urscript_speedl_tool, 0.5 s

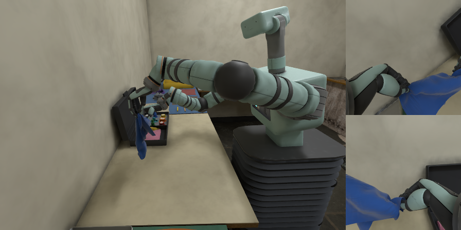R -152 345 770, -30 64 -71, -94 -6 34, 0, tips 13 35 105, 19 41 105, 4 38 105. L -145 252 646, -8 100 -1, 99 8 14, 0, tips 11 -37 104, 18 -42 105, 3 -42 107. Base. Camera 548, -2 38 93, 100 4 0

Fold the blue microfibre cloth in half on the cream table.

speedl(in_tool([0.021, 0.014, -0.024, 0.10, -0.52, -0.31]), a=5) # right
rq_move(255) # right
set_thumb([0.000, 0.000, 0.000]) # right
set_index([0.000, 0.000, 0.000]) # right
set_middle([0.000, 0.000, 0.000]) # right
speedl(in_tool([-0.039, -0.018, 0.043, 0.07, 0.00, 0.11]), a=5) # left
rq_move(255) # left
set_thumb([0.000, 0.000, 0.000]) # left
set_index([0.000, 0.000, 0.000]) # left
set_middle([0.000, 0.000, 0.000]) # left
set_base([0.000, 0.000, 0.000])
